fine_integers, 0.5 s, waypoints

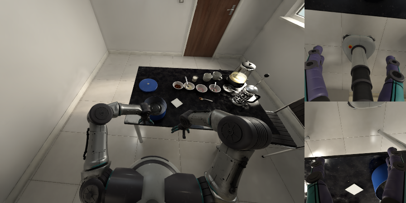R 291 -147 185, 0 0 -100, 0 100 0, 83, tips 0 -50 96, 8 49 97, -8 49 97. L 348 71 141, 0 0 -100, 0 -100 0, 83, tips 0 50 96, 8 -49 97, -8 -49 97. Camera 54 6 788, 60 5 -80, 8 -100 0
29103,-14659,18463,28,-31413,-2,8320,0,-4983,9610,760,4898,9687,-760,4898,9687,34760,7131,14072,-31415,-25,-5,8320,0,5004,9598,760,-4933,9671,-760,-4933,9671

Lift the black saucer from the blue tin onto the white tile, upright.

29033,-14604,9723,29,-31417,-2,8320,0,-4982,9610,760,4898,9687,-760,4898,9687,34771,7122,5395,-31413,-23,-12,8320,0,5004,9598,760,-4933,9671,-760,-4933,9671
